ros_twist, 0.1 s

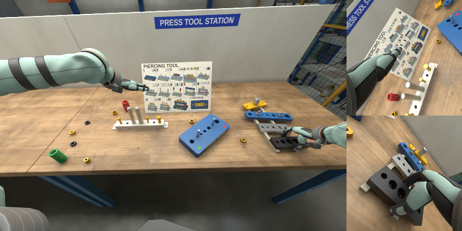R 585 -405 30, 0 0 -100, 96 27 0, 59, tips 13 4 104, 20 76 106, 5 75 105. L 501 284 221, 0 0 -100, -97 25 0, 25, tips 47 -87 63, 22 -120 81, 3 -129 86. Base. Camera 143 21 517, 70 20 -68, 24 -97 -3

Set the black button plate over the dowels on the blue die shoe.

right_twist: {linear: {x: 0.000, y: 0.000, z: 0.000}, angular: {x: 0.00, y: 0.00, z: 0.00}}
right_gripper: {position: 0.051}
right_thumb: {thumb_x: 0.000, thumb_y: 0.015, thumb_z: 0.000}
right_index: {index_x: 0.000, index_y: -0.020, index_z: 0.000}
right_middle: {middle_x: 0.000, middle_y: -0.020, middle_z: 0.000}
left_twist: {linear: {x: 0.000, y: 0.000, z: 0.000}, angular: {x: 0.00, y: 0.00, z: 0.00}}
left_gripper: {position: 0.025}
left_thumb: {thumb_x: 0.000, thumb_y: 0.000, thumb_z: 0.000}
left_index: {index_x: 0.000, index_y: 0.000, index_z: 0.000}
left_middle: {middle_x: 0.000, middle_y: 0.000, middle_z: 0.000}
cmd_vel: {linear: {x: 0.000, y: 0.000}, angular: {z: 0.00}}
